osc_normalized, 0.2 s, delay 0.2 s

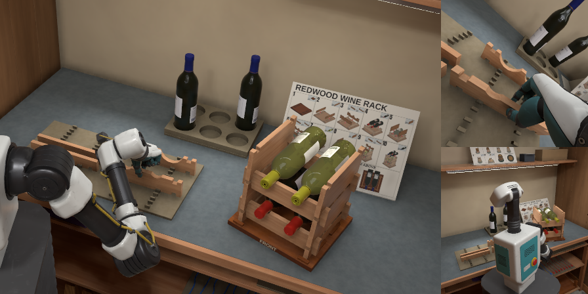R 429 -374 67, 4 -2 -100, 92 -38 4, 2, tips 16 33 124, 16 58 125, 6 44 66, -9 40 59, -20 38 55. Base. Camera -981 -422 1262, 79 -10 -61, -6 -99 10

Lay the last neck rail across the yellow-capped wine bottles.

[0.027, -0.066, 0.239, 0.000, 0.000, 0.000, 1.00, 0.000, 0.000, 0.000, 0.000, 0.000, 0.000, 0.000, 0.000, 0.000, 0.000, 0.000, 0.000, 0.000, 0.000, 0.000, 0.000, 0.000, 0.000]
